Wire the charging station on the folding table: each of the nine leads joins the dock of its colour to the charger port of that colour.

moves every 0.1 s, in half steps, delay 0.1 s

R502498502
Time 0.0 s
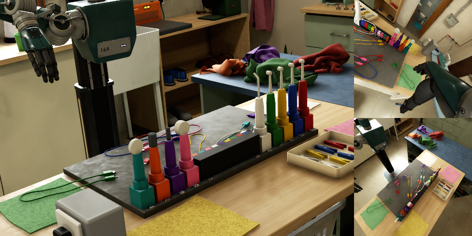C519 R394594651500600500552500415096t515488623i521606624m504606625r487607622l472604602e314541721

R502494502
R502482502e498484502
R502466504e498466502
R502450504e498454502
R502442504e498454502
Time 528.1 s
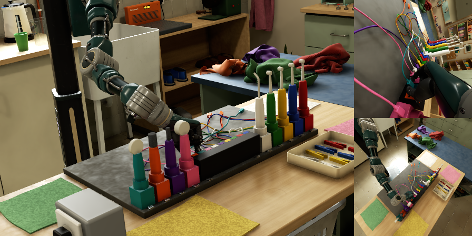C519 R497655618532590471569499572007t517532623i516565626m507545563r490543556l478542551e428600683

R491472514
R481456527
R470448545t500499500i500499500m500499502r500499502l500499501
R459452562t499498501m500499506r500497503l500498504
R455460576t498498501i499500500r500498506l501498506
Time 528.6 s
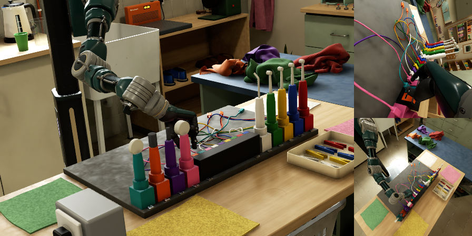C519 R494648623532590471569499572007t517532623i516564625m507545563r490543556l478542551e419603685

R452468584t498498501m500500504r500500505l501499503
R452470586m500500502r500500503l500500502
R454472582m500500502r500500502l500500502
R459476574r500500502
R467482561m499500502r500500502
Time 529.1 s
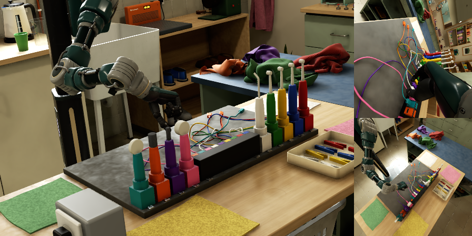C519 R482639642532590470569499572010t515529624i515565625m507544569r490541563l478540556e398610696

R476486547m499500502r500500502l501500501
R485490531m500500502l501500501
R493496516m500500502
Rm500500502r500499501l500499501
Rm500500502
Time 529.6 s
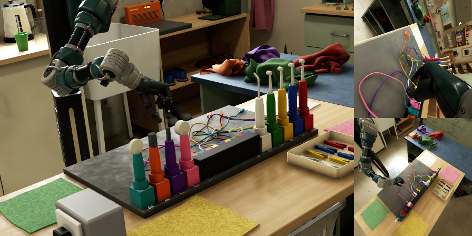C519 R476636653532590471569499572010t515529624i515565625m506543572r490541565l479540559e391611702

hold
B500499499
B503495489
B507486472
B511477453
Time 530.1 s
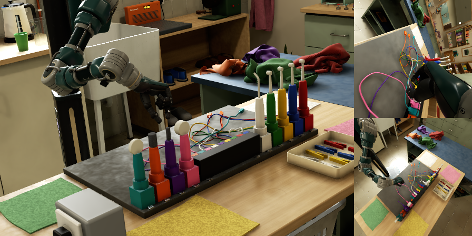C519 R476636652532590471570499572010t515529624i515565625m506543574r490540566l478539559e391611702

B514470440
B515467435
B514469439
B511476452
B506486471
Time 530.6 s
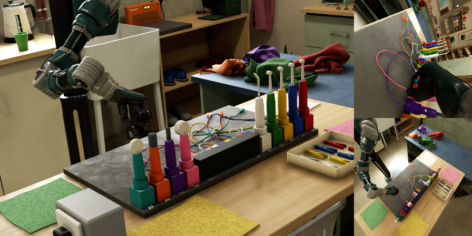C519 R459636627525590466582499557010t515529624i515565625m506543574r490540566l478539559e384611693

hold
hold
hold
hold
hold
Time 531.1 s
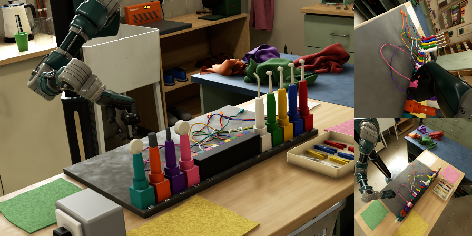C519 R452636623524590464585499553010t515529624i515565625m506543574r490540566l478539559e382612692

hold
hold
hold
R513494519500492500500
R526490535498482500500
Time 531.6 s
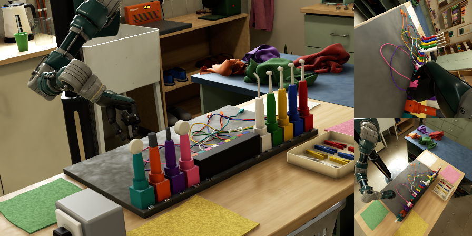C519 R453636623524590464585499553010t515529624i515565625m506543574r490540566l478539559e382611692

R542484554498472500500
R551480564498466498500
R557478573498460498500
R559478575498458498500
R561478577498458498500
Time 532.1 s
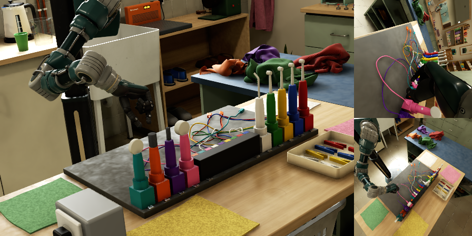C519 R464632637534589470567499574010t515529624i515565625m506543574r490540566l478539559e383611690

R561478577498458496500
R561478577500458496500
R561476575500458498500
R561476575500460498500
R561478575498460496500
